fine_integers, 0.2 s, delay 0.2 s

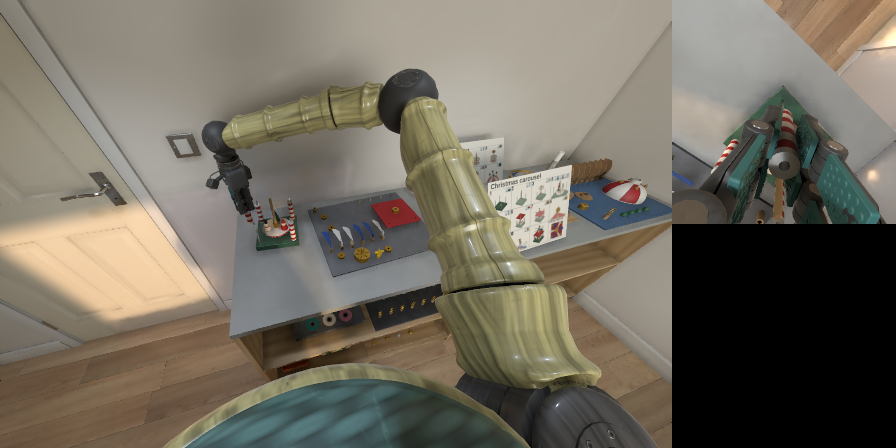R 802 49 1021, 0 -1 -100, 94 34 -1, 15. Base. Head -21 42. Camera 128 -30 1489, 69 -26 -68, -35 -94 0
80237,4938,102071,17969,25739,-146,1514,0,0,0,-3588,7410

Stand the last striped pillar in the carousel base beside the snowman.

80450,4001,101447,17988,25770,110,1021,0,1,-1,-3586,7409
